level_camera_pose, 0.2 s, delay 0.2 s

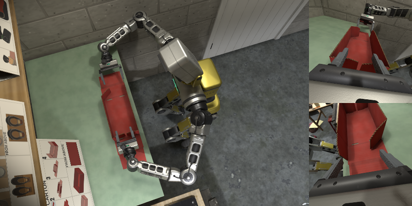R -272 1407 679, 24 62 -75, -95 0 -30, 110. L -190 1377 342, -30 24 92, 95 1 30, 72. Base. Camera 1464, -1 94 35, 100 1 0
R432852420524562425405500470110 L453844335470524592595501530072 B500500500

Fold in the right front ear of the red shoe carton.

R433852414524562425405500470107 L453847335471526592595500530073
